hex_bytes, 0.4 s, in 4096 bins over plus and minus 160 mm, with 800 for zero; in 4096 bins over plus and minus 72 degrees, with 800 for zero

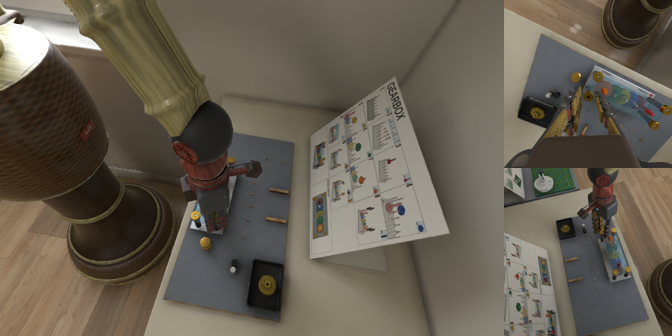R -52 507 215, -1 100 0, -32 0 95, 28. Base. Camera 606, 5 82 57, 100 -6 0

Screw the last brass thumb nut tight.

8018038018027F32CADED800800800
